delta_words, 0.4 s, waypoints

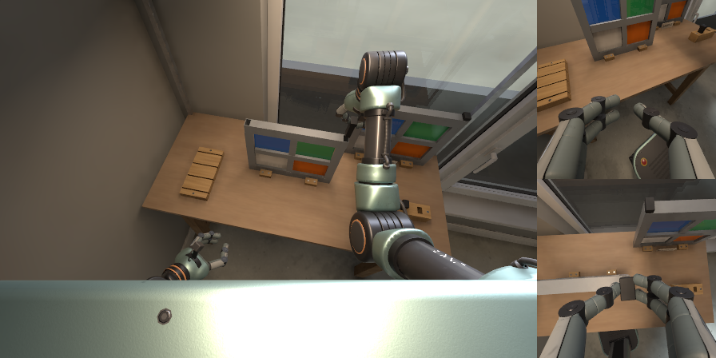R 243 526 482, 12 94 33, 97 -4 -22, 13, tips 0 -14 144, 12 16 146, -12 16 146. L -142 709 179, 45 62 64, 78 7 -62, 18, tips 0 18 145, 12 -17 146, -12 -17 146. Base. Head 0 61. Camera 1684, 0 87 48, 100 0 0

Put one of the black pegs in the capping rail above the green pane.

R right 1 down 5 near 1 tipright 2 close 13t500531482i500473487m500472486 Lt500500500i500500500m500500500 B500500500
